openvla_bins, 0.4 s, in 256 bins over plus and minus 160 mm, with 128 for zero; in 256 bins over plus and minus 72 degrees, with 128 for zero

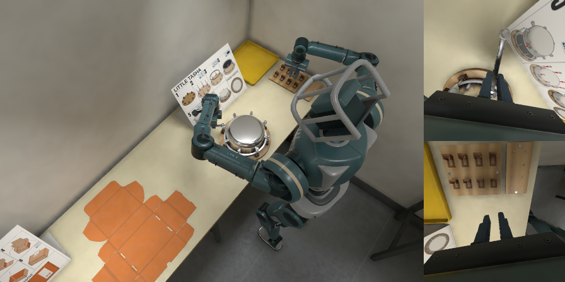R 436 -350 1553, 7 48 87, 87 41 -29, 18. L 10 -84 1509, 6 48 87, 6 -87 48, 12. Base. Camera 1381, -6 -48 -88

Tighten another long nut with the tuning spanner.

128 128 128 128 128 128 43 133 113 136 132 150 169 0 128 128 128
